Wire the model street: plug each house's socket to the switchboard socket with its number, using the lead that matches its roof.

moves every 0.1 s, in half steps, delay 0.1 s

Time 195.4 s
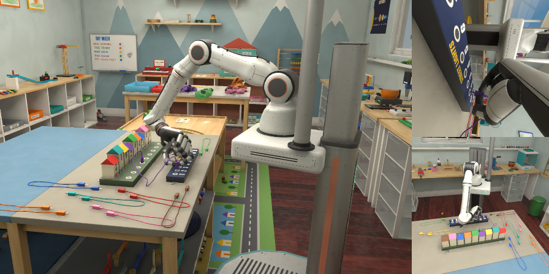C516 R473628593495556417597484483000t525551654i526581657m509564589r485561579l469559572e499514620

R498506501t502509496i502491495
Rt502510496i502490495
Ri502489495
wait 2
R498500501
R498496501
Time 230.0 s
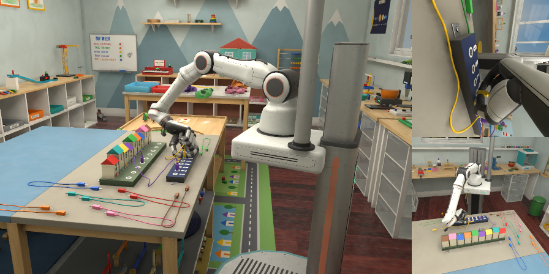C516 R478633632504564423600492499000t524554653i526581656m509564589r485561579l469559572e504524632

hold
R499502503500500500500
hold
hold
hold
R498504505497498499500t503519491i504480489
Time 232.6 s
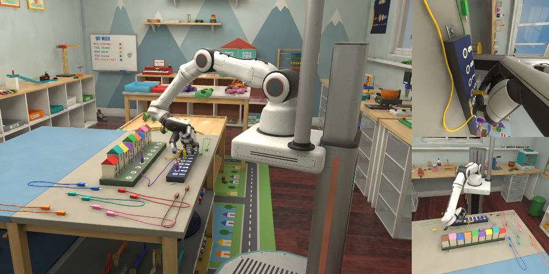C516 R479630633505563422600492501000t525553654i526580656m509562602r486557591l470556582e504522632

Rm500500495r500500496l501501496
R498502505r500500496
Rm500500496r500501496l500501497
Rm500500496r500501496l500501497
R499502503502500499500
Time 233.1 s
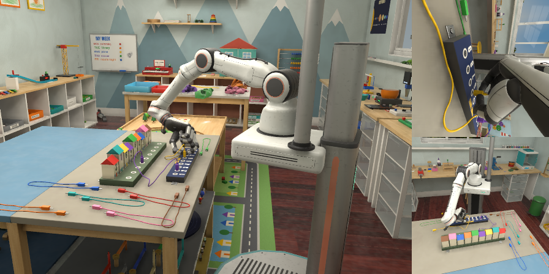C516 R478630633505563423600493500000t524553654i526581656m509562596r486558585l470557577e504522632

R496500502505500498500m500500496r500501496l500501497
R496500500509500496500t505528483m500500496l500501497
R496504502507500497500
R497510503m500501497r499502498l500501498
R499516503
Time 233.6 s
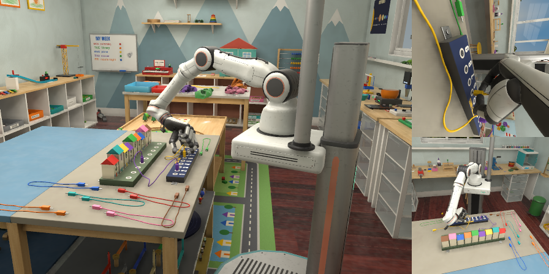C516 R478630633506567426600490499000t524554654i526581656m509562590r486559581l469559573e504521631

R499520503
R499522503m500501500r500502499
R499524503
R499522503
R497524503
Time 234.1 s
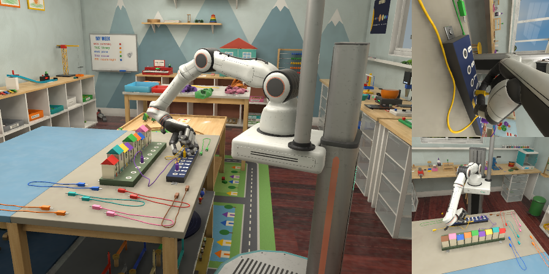C516 R478632633506567426599490499000t522554653i526582657m509564589r486561580l469559572e503523631

hold
hold
R499514503
R499512503
hold
hold
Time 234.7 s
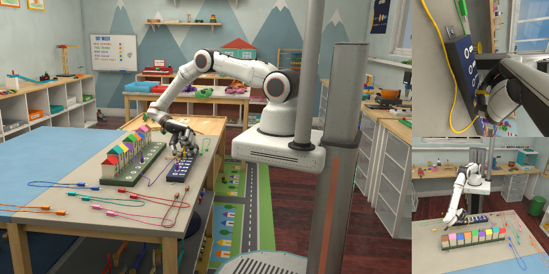C516 R478633633506568427599490499000t521555653i526582657m509564589r486561580l469559572e503523631

R499502503
R499496503
R497496503
hold
hold
R498496505
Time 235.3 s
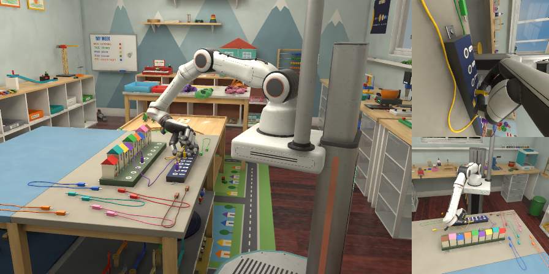C516 R478632633506567426600490499000t523554653i526581657m509564589r486561580l469559572e503522631

hold
hold
R498500505
R498502505
R498506505
R498508505
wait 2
R499502503
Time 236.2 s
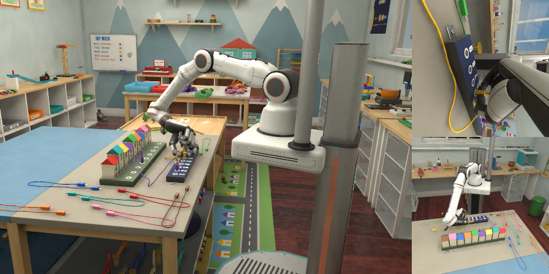C516 R478632633506567426600490499000t522554653i526582657m509564589r486561580l469559572e503523631

hold
hold
hold
R497506503500498500500t503517491i504482490
R497508503500496500500t501503499i501496499
R498508505500498500500t500499500i499500500
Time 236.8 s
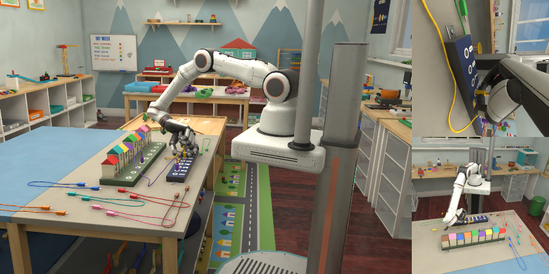C516 R478632633507567426600490500000t523555653i530582657m509564589r486561580l469559572e503522631

Rt500498500i496501499
R499504503t501498500i499501499
R499496503500500500500t501497500i499501499
R498480514510496498500t501493500i499505499m500499505r500498503l501498503
R496462530522490499500t501493501i498505499m500498510r500496505l500498505
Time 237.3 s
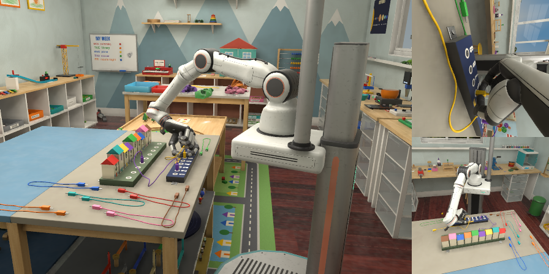C516 R478632633507568427599490500002t523551653i526585657m509564589r486561580l469559572e503521630

R492448545537486499500t501496501i499503500m500497511r500497509l501497508
R491446559548484499500m500500509r500500506l501498507
R490454570552484499500i500499500m500500503r500499504l500500504
R491466583553488501500m500500503r500500503l500500502
R489476594552492503500m500500503r500500503l500500503
